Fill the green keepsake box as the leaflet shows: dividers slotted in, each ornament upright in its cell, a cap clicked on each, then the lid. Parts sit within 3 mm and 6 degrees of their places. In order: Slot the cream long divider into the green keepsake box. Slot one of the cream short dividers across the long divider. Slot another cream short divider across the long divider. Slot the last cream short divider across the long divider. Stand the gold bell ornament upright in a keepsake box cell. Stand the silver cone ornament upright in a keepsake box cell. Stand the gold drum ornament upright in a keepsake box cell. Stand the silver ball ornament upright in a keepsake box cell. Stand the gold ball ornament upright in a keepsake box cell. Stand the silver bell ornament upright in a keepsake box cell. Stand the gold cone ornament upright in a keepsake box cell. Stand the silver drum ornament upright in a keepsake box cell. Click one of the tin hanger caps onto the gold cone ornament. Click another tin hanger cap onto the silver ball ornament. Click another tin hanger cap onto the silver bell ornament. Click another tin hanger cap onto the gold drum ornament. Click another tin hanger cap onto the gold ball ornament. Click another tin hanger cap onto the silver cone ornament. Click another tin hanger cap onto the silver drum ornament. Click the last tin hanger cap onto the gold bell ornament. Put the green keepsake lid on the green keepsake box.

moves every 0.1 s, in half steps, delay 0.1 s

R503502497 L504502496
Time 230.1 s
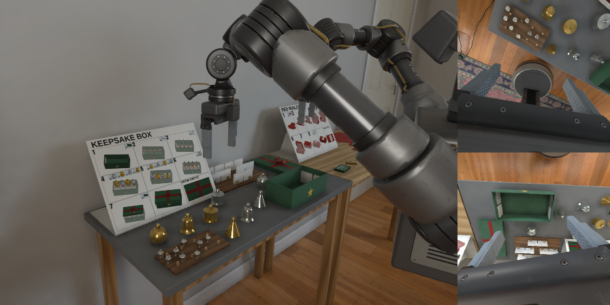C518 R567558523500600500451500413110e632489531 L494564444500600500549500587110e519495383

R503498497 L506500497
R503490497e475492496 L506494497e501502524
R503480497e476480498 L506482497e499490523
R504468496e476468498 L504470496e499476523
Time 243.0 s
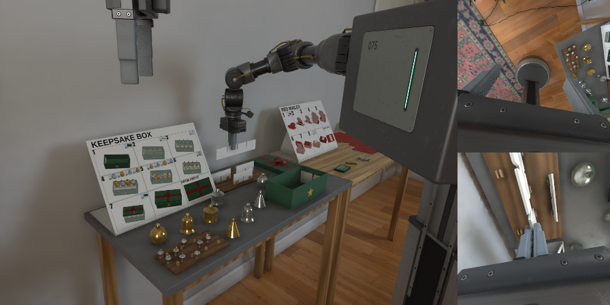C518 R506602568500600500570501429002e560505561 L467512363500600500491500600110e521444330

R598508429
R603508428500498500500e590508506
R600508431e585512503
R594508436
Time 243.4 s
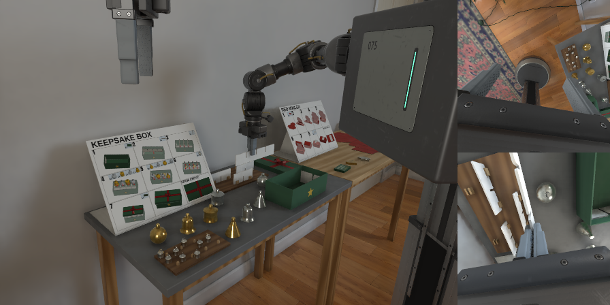C518 R526603555500600501571501429002e579505563 L467512363500600500491500600110e521444329

R582508444
R562506458
R539504471
R519500485
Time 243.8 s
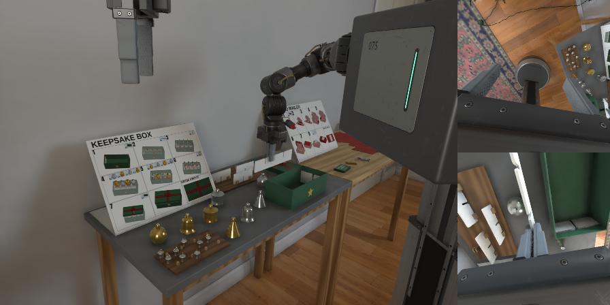C518 R542605544499600501571501430002e592506563 L468512363500600500491500600110e521444329

hold
hold
hold
R510502493
R524504485
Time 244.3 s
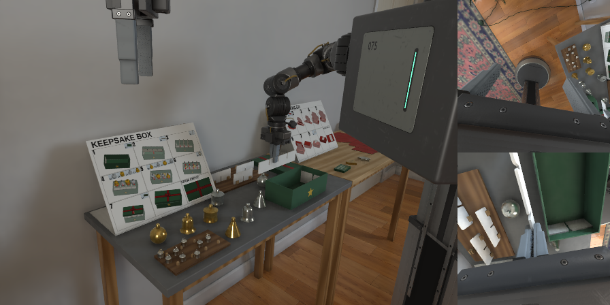C518 R544605542500600500571500430002e593506563 L467512363500600500491500600110e521444329

R550506472e540502496
R569506460e553504492
R575506457e557500490
R568506461e550502489
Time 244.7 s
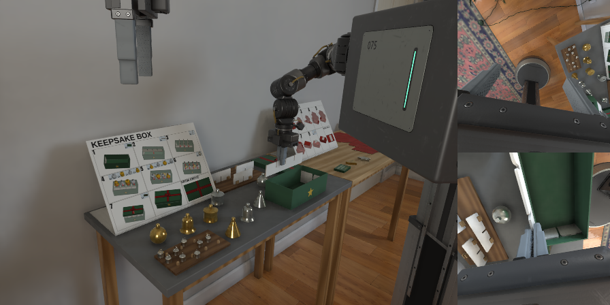C518 R551606539500600500571500430002e600506562 L467512363500600500491500600110e521444329

R550508472499500499500
R527510482
R512512492
R503514497
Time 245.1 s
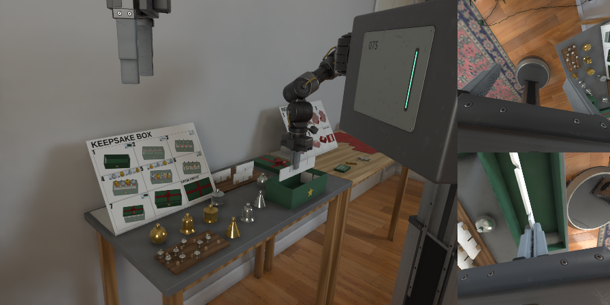C518 R563608532500600500571500430002e607507560 L468512363500600500491500600110e521444329

R501520499
R501526499
R501534499
R501538499499500501500
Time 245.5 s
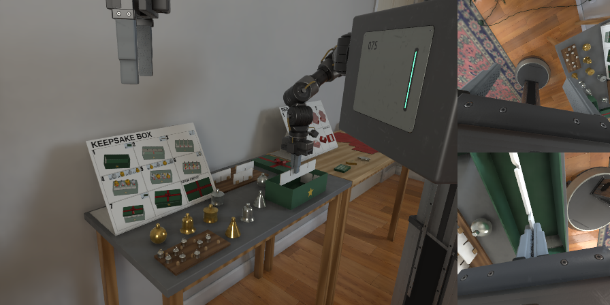C518 R564612531501600500571500430003e605508561 L467512363500600500491500600110e521444329

R500542497e466500507
R500544497e447492511
R501546499e429488512
R500546500e418490509
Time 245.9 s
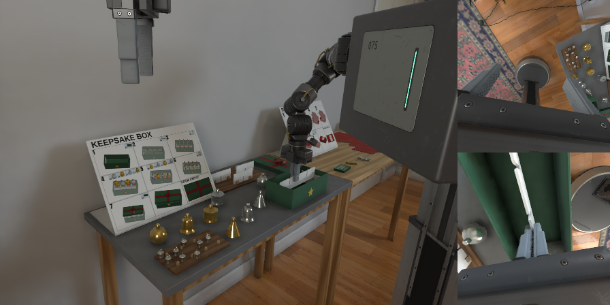C518 R564620531500600500571500430002e597508562 L468512363500600500491500600110e521444329

R501538499e422494505
R503526497e442500500
R503512497e472502499
R501504499500500500515
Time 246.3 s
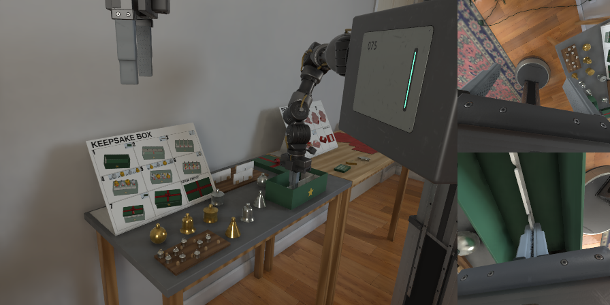C518 R563629531500600500571500430002e582507563 L467512363500600500491500600110e521444329

R501502499500500500513
hold
hold
hold
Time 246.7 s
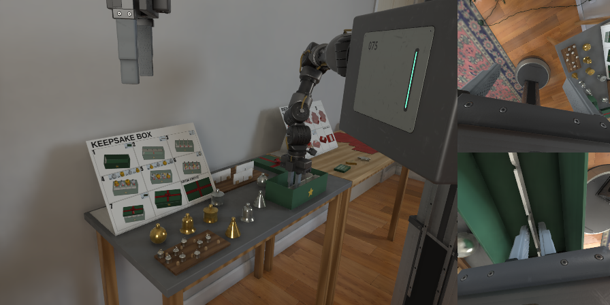C518 R564630531500600499571500430017e581507563 L468512363500600500491500600110e521444329

hold
hold
hold
hold
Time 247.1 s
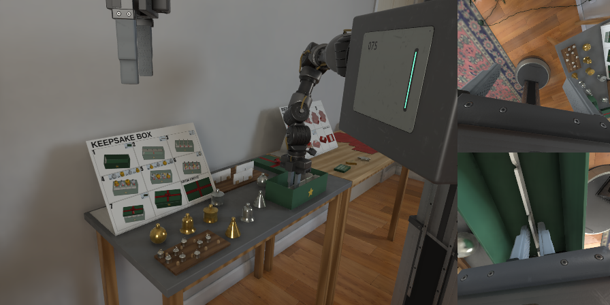C518 R564630531500600499571500430016e581507563 L467512363500600500491500600110e521444329

hold
hold
R500498497
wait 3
R500494497e494494500 L501496499
R500482497e494482500 L501482499e500482503
R501464499e497466500 L500464497e500466506
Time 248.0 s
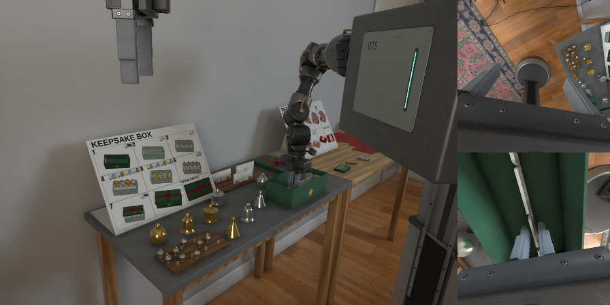C518 R563629531500600499571500430016e581507563 L467512363500600500491500600110e521444329

R501450499e506454500 L502450496e501454507
R504444499e511452500 L503446497e503450509
R500446497e508452500 L503448497e503450509
R501458499e497458500 L501458499e500456503
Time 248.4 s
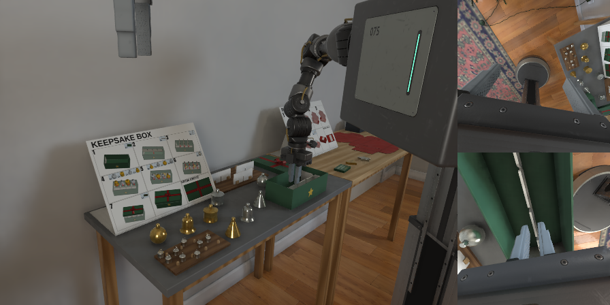C518 R563620531500600499571500430016e583498563 L467503363500600500491500600110e521435330

R500474500e480468499 L500474497e494466497
Re483484499
R500498497
hold
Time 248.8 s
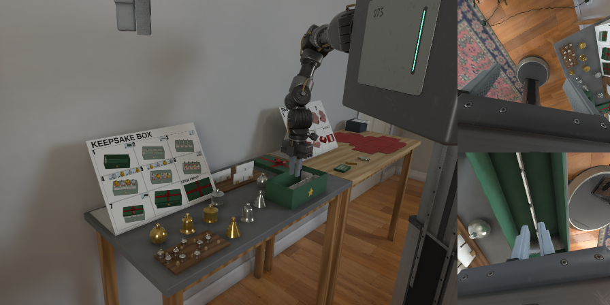C518 R563614531500600499571500430016e580492563 L467497363499600500491500600110e521429329

hold
L504498499
R501496499
R496486501
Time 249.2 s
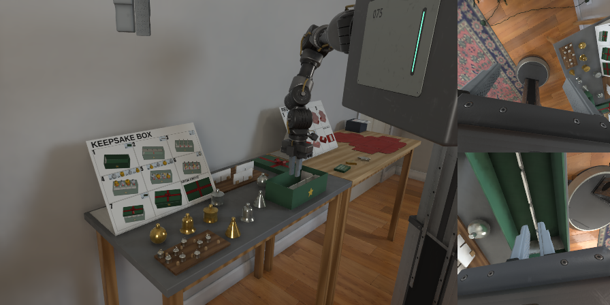C518 R563614531500600499571500430016e581492563 L467497363500600500491500600110e521429329

R486476505
R460470519e501486501
R431472532501500499509e477488502
R405480542501500499500
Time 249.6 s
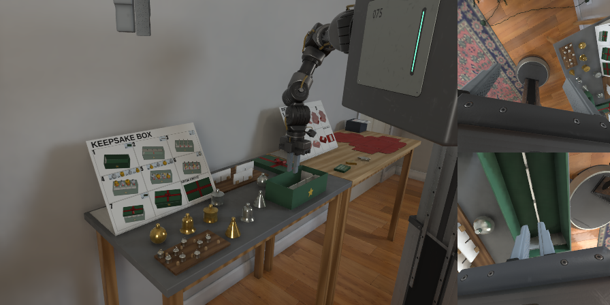C518 R560610533500600499571500430016e583490563 L467497363500600500491500600110e521429329

R391492548
R388500550
R391504551
R394504551501502501500
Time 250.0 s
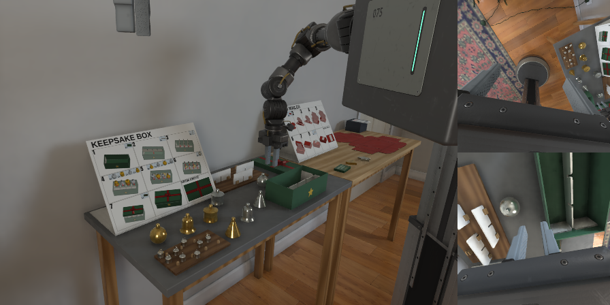C518 R542608541500600500571500430025e574491563 L467497363500600500491500600110e521429329

R391506551
R390506552
R390506549
R397506548
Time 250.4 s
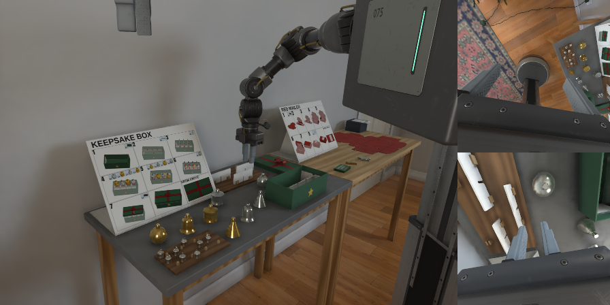C518 R520609552500600499570500429025e560495560 L468497363499600500491500600110e521429329

R405506542503500500500
R431504532
R457500519
R483498511
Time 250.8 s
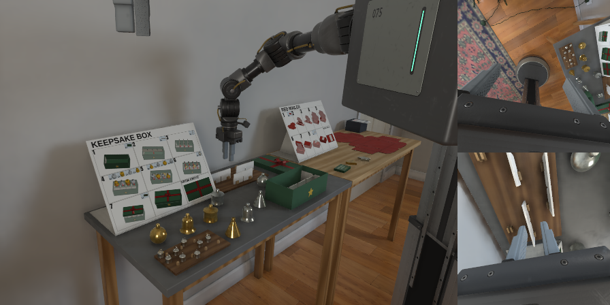C518 R498611562500600500570500429025e544500554 L467497363500600500491500600110e521429329

hold
hold
hold
R503500500
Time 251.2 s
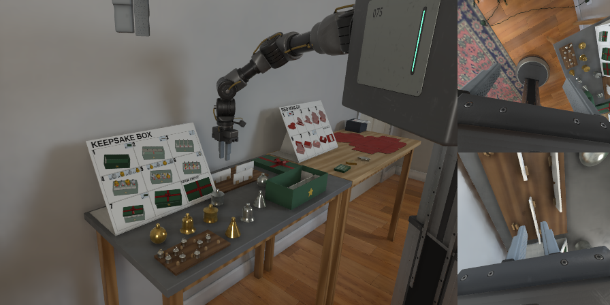C518 R496611564500600500570500429025e542501553 L467497363500600500491500600110e521429329

hold
hold
R503498497
R503498497
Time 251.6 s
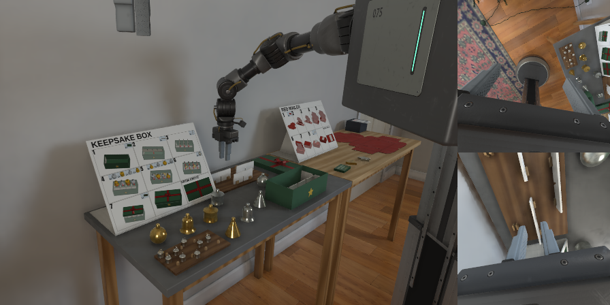C518 R496611564500600501570500429025e542501553 L467497363500600500491500600110e521429330

hold
hold
hold
hold
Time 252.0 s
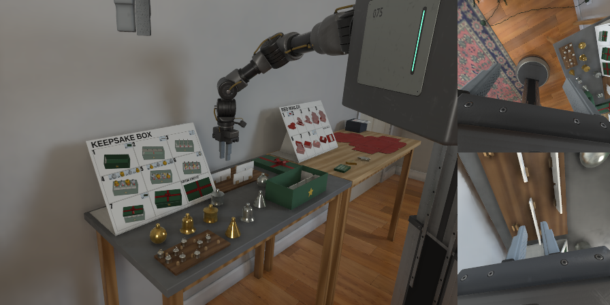C518 R496611564500600501570501429025e542501553 L467497363500600500491500600110e521429329

R500508497
R500520497
R500540497
R499554499e472530479
